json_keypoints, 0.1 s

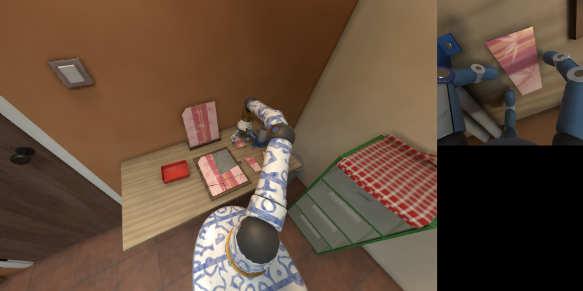R 614 -231 820, -4 14 -99, 70 71 7, 63, tips 0 -28 132, 53 31 147, -25 15 133. Base. Camera 15 126 1498, 64 -22 -74, -32 -95 0
{"arm": {"points": [618.3, -247.1, 939.0, 584.5, -260.4, 817.3, 642.8, -201.4, 823.1], "thumb": [0.0, -27.8, 132.1], "index": [53.4, 31.0, 146.7], "middle": [-25.1, 14.6, 133.0]}, "base": [0.0, 0.0, 0.000]}

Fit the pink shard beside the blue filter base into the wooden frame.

{"arm": {"points": [618.1, -246.6, 928.2, 584.2, -260.0, 806.5, 642.6, -200.8, 812.3], "index": [53.9, 31.4, 146.4], "middle": [-24.7, 14.0, 133.2]}}
